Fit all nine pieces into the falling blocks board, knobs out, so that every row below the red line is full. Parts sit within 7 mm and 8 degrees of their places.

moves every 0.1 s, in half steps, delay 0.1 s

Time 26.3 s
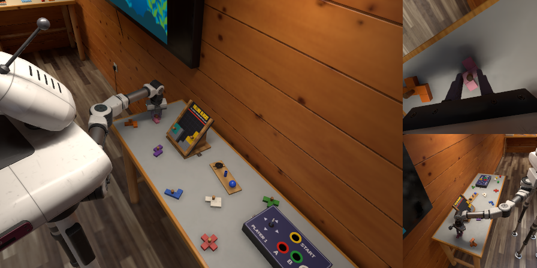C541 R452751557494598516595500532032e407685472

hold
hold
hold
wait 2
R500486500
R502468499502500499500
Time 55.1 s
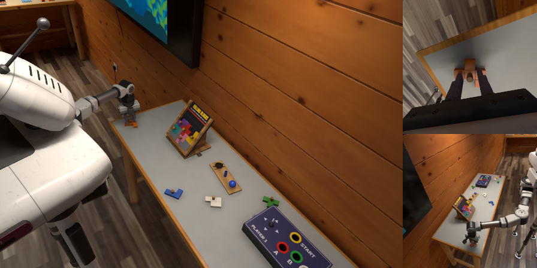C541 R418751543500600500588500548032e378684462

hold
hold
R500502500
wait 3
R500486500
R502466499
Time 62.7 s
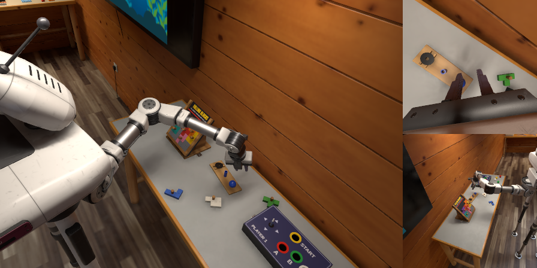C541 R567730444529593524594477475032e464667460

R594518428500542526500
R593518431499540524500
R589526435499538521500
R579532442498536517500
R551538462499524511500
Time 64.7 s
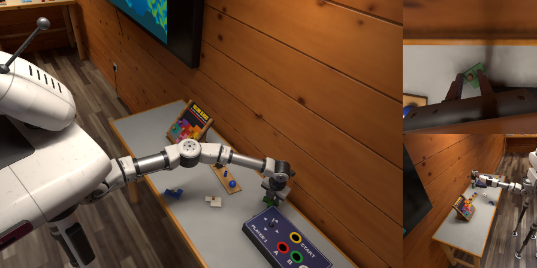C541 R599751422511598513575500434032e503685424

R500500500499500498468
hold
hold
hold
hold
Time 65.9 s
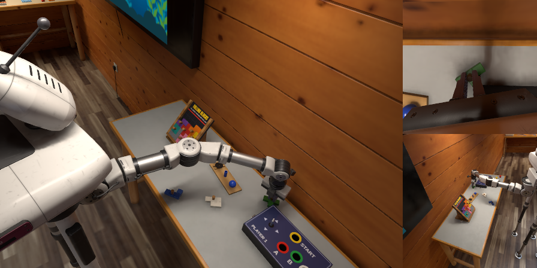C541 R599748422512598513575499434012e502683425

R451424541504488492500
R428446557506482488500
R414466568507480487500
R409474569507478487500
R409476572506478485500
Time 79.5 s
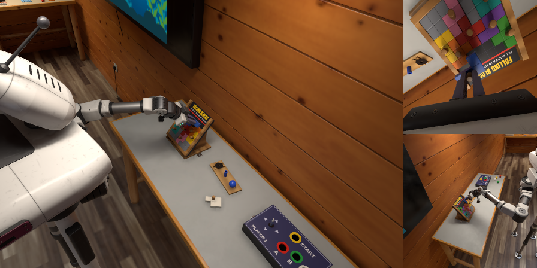C541 R508709502563565542464477590012e382681464

R507508502
hold
hold
R500500500
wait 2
R502504503
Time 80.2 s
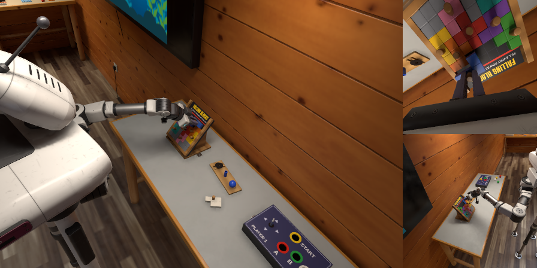C541 R510711503563565543464476590012e384683465

R505508503
R505508503502500499500
R505506503
R504506505
R507508505
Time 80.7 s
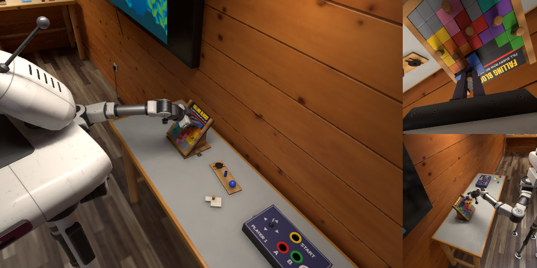C541 R512713504564564543463476590012e385684465

R508510504
R510510503
R510510503
R507508502
hold
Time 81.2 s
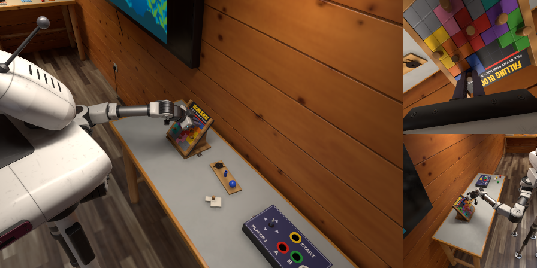C541 R514715505564564543464476590012e387685466

hold
R500502500500500500510
R500502500500500500508
hold
hold
hold
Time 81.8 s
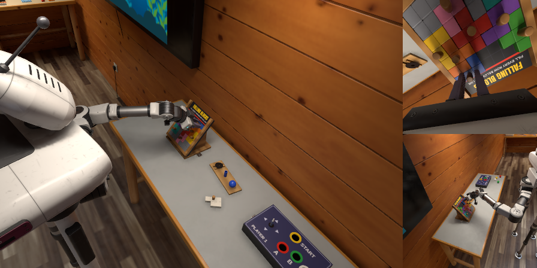C541 R514716505564564543463476590022e387685466

hold
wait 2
R491488495
R479476483
R465462459498500504500
R462462436495500509512
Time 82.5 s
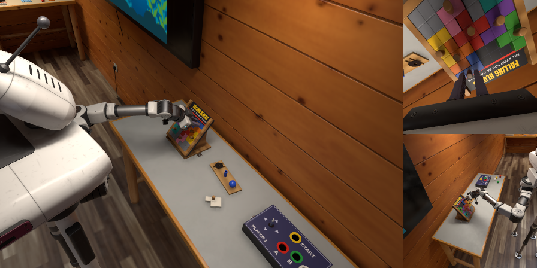C541 R511712503563564543463476590020e385684465

R483486411488498517500
R514520395483498524500
R536540387478498527500
R540544389478500527500
R538542391478498527500
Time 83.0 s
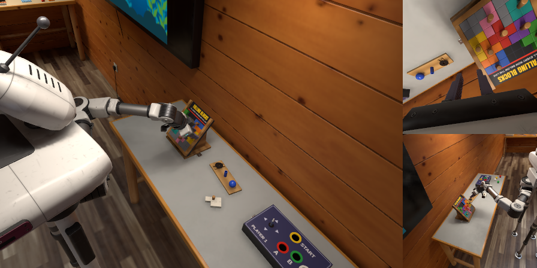C541 R512714479551579535466481592032e389674466

R537542389480498529500
R537542389480498529500
R537542389480500529500
R537540389480498529500
R537540389480498529500
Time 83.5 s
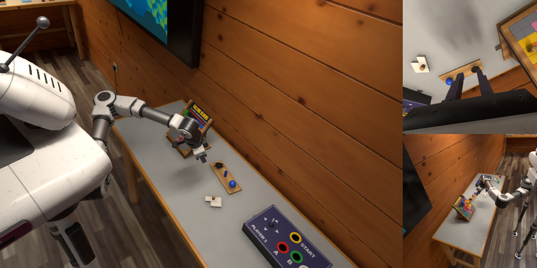C541 R521724451529594520469489594032e416668471

R537538389478498527500
R536540390478498527500
R533544397480498526500
R530550410483500524500
R521548443488500514500
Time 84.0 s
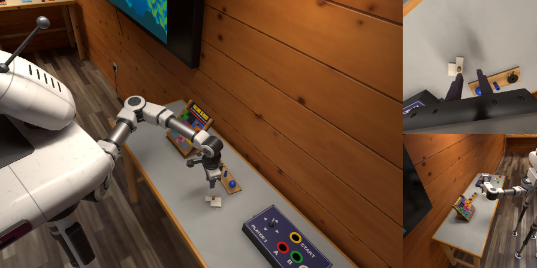C541 R529735424505600504468498595032e446670469

R509540473495500507500
R501524494
hold
R501502502
hold
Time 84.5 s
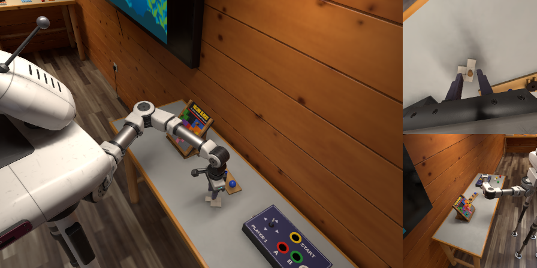C541 R531742419500600500468500595032e455675466

hold
R500500500
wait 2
R508508501
R517518502500498500500
R514530502
R508536501
R501536502
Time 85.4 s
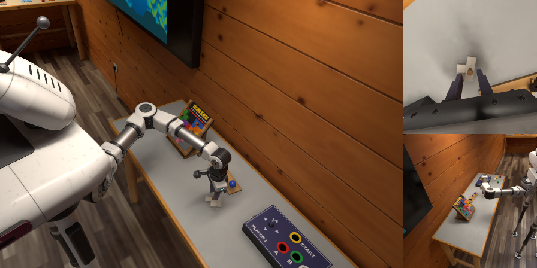C541 R533745419500600500468500595032e457677466

R501528502
R500516500
hold
hold
R500500500500500500468
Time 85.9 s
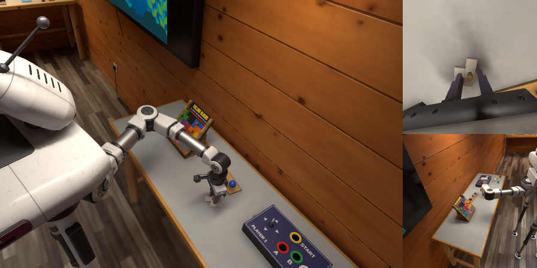C541 R534751419500600500467500595032e457679466

hold
hold
hold
hold
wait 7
R500484500
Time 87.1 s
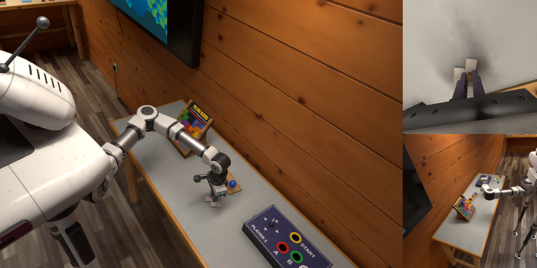C541 R534751419500600500467500595012e457679466

R498466501
R494436512502504496500
R485418530505508493500
R474420561510516487500
R462438584515524483500
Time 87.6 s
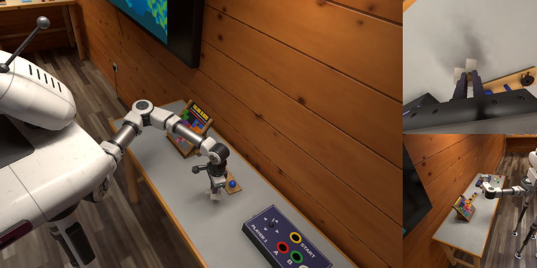C541 R532737423503600503471499596012e453673467

R455456602518528481500
R452462607521530481500
R452464607521530481500
R452464607524528481500
R452464607524528481500e381508495
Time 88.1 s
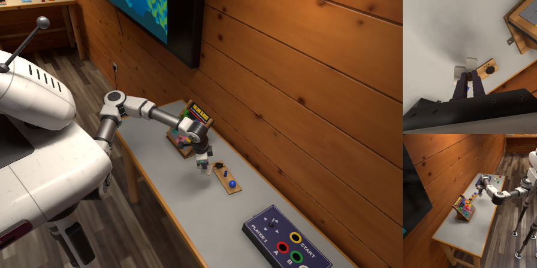C541 R521726448522596515494486599012e426667471

R454464606526528482500
R454464606528528483500
R452462607529526485500
R452462607529526485500
R452462607529526485500
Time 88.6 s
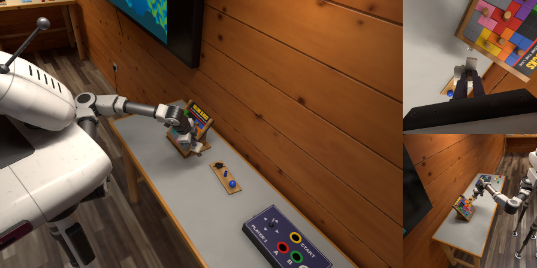C541 R509717475542586529513463592012e397670468

R454462606530524486500
R452460604531524488500
R452460604534522488500
R456466606534520488500
R485490596528516490500
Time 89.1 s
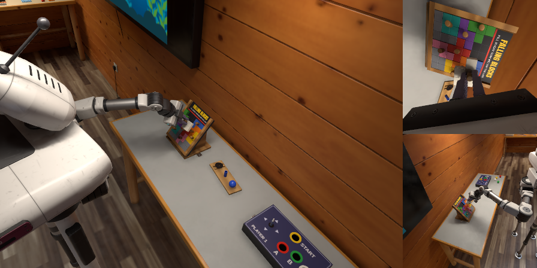C541 R497707502558571540525438574012e377676460

R513518584518512494500
R529532556510506497500
R528528532
R517516509
R508506504
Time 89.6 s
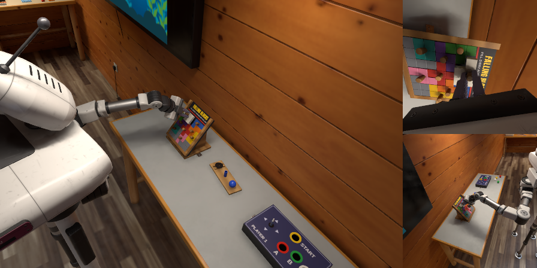C541 R500711517564563544527428564012e377684461

R503502500
hold
hold
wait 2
R501502502
R503502500497500500500
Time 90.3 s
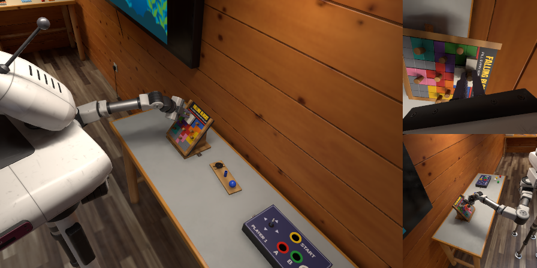C541 R501712518564564544527429564012e378685462

R504504502
R504504502
R505506503
R507506505
R508508507
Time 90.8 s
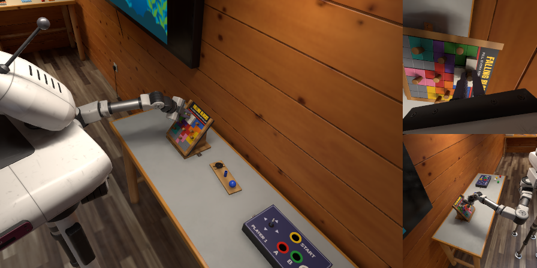C541 R502713518564564543527429565012e379685462

R508512507501500502500
R507512505
R505508503
hold
hold
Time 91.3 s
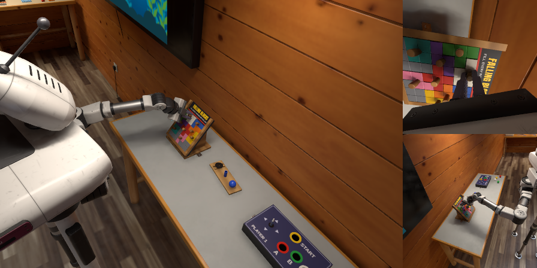C541 R503715519563564543528429565012e381686463

R500502500500502500510
R500502500500502500508
R500502500500500500500
hold
hold
hold
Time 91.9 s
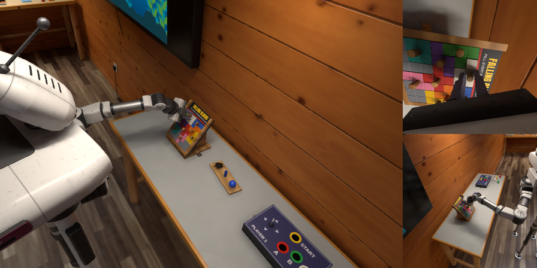C541 R503715519563564543528429565020e381686463

R500498500
R493492495
R484482490
R467466478
R454454470500500500540
R445444462
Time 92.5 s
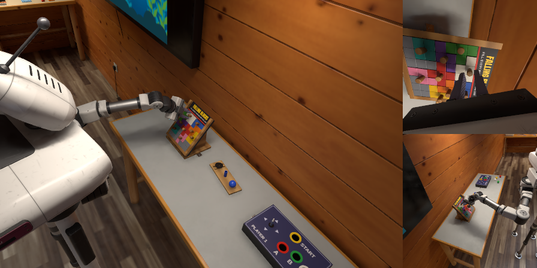C541 R499711517564564543528429565020e378684462

R442442459
R443442461
R447448465
R460460473
R475474481
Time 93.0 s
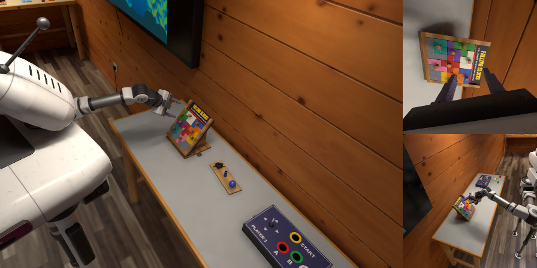C541 R485697507564564543528429565060e365678453

R488488492
hold
hold
hold
hold
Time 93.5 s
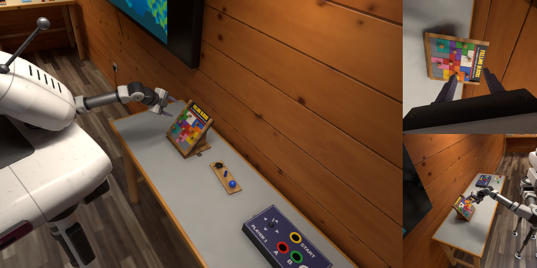C541 R483694506564564543528429565060e362677450

hold
hold
hold
hold
hold
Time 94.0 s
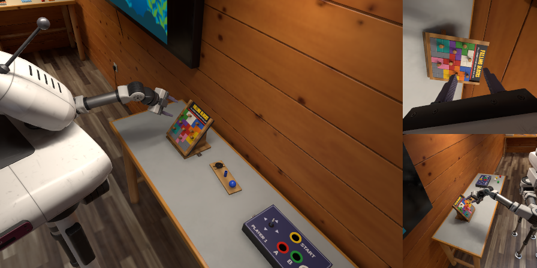C541 R483694506564564543528429565060e363677450

done
